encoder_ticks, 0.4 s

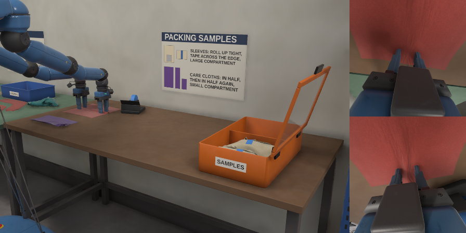R joints -13 60 21 0 -81 -77, 703 -77 13, 0 0 -100, 100 -1 0, 36. L joints -10 53 35 0 -87 -80, 699 109 14, 1 0 -100, -100 0 -1, 37. Torso joints 632. Base. Camera -803 -1603 560, 80 53 -27, 55 -83 0
1905,2729,2283,2045,1131,1172,36,1935,2650,2445,2045,1053,1139,37,632,0,0,2048

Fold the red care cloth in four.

1904,2722,2294,2045,1126,1173,29,1935,2651,2440,2045,1055,1139,31,632,0,0,2048
